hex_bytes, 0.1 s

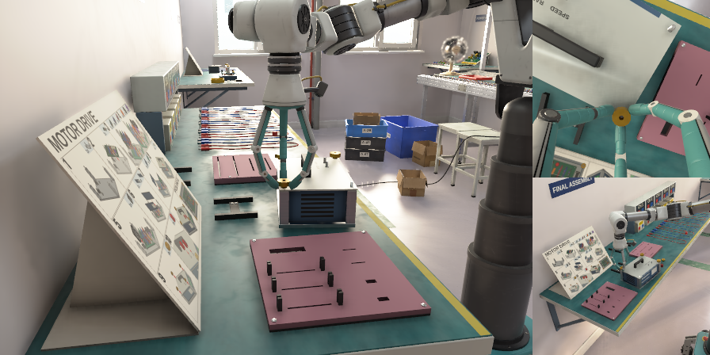R 30 264 759, -1 100 0, -2 0 -100, 23, tips 0 -18 199, 16 9 199, -15 8 199. Base. Camera 361, 0 32 95, 100 1 0

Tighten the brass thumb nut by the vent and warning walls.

8038057FE7FE7FE556DB48008008008008008007F180F804800800800
